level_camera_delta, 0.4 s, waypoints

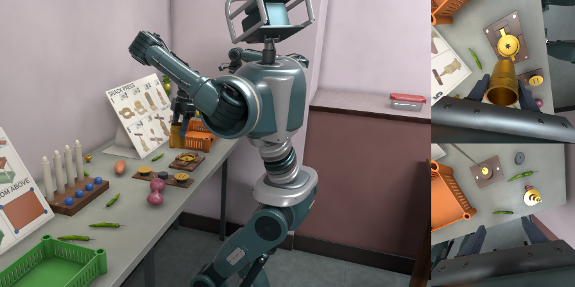R 104 481 1878, -1 100 -1, 44 1 90, 76. L -128 501 1409, -20 97 -14, 55 0 -83, 57. Base. Camera 642, 1 36 93, 100 -3 0

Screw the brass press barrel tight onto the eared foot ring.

R536540586501495501500 L539545519500499499490 B500500500
